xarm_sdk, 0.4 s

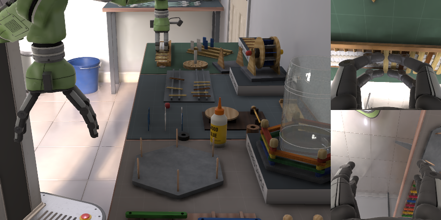R 461 -416 129, 0 0 -100, 89 45 0, 126, tips 18 -74 147, 18 74 147, -18 74 147, -18 -74 147. L 283 625 15, 0 0 -100, 36 -93 0, 5, tips 18 11 130, 18 -11 131, -18 -11 130, -18 11 130. Base. Camera 951 -1079 503, -33 86 -39, 94 35 -1
right.set_servo_cartesian([461.3, -416.2, 129.2, -180.0, 0.2, 117.0])
right.set_gripper_position(850)
right.move_thumb(18.4, -73.8, 146.7)
right.move_index(18.4, 73.7, 146.7)
right.move_middle(-18.4, 73.7, 146.7)
right.move_ring(-18.4, -73.7, 146.7)
left.set_servo_cartesian([282.9, 625.1, 14.6, -179.9, 0.2, 21.0])
left.set_gripper_position(36)
left.move_thumb(18.2, 10.8, 130.3)
left.move_index(18.4, -10.6, 130.6)
left.move_middle(-18.4, -11.0, 130.4)
left.move_ring(-18.4, 10.6, 130.4)
base.move(0.0, 0.0, 0.0)

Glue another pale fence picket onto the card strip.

right.set_servo_cartesian([461.5, -416.1, 129.2, -180.0, 0.2, 117.0])
left.set_servo_cartesian([284.1, 625.1, 14.0, -179.9, 0.2, 21.0])
left.set_gripper_position(78)
left.move_thumb(18.2, 14.6, 130.4)
left.move_index(18.4, -13.9, 130.9)
left.move_middle(-18.4, -14.1, 130.6)
left.move_ring(-18.4, 13.7, 130.5)
base.move(0.0, 0.1, 0.0)
